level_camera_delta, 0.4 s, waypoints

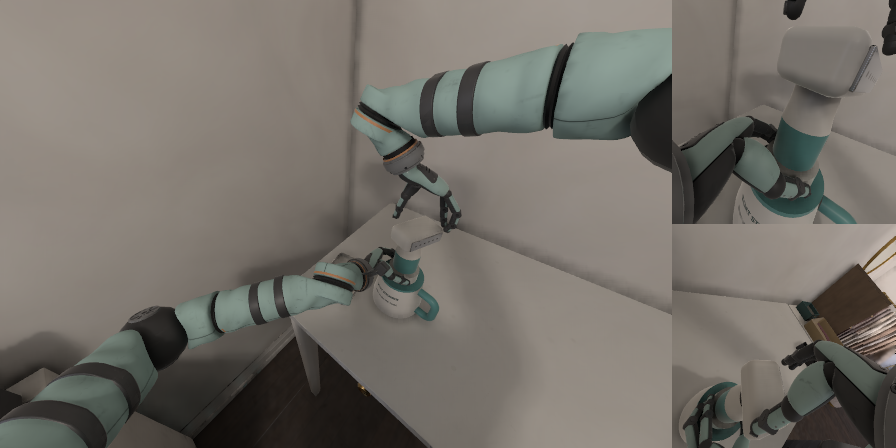R 162 256 340, 0 100 -1, 94 0 -35, 78, tips 13 -7 104, 18 82 106, 3 86 105. L 153 405 343, 87 50 0, 0 0 -100, 60, tips 12 -6 105, 20 -78 107, 5 -78 105. Base. Head 0 26. Camera 523, 0 62 78, 100 0 0

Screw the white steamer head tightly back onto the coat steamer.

R500500500500402501501t500499500i500504499m500500499 L500500500500500500485t503454486i499516501m500527494 B500500500
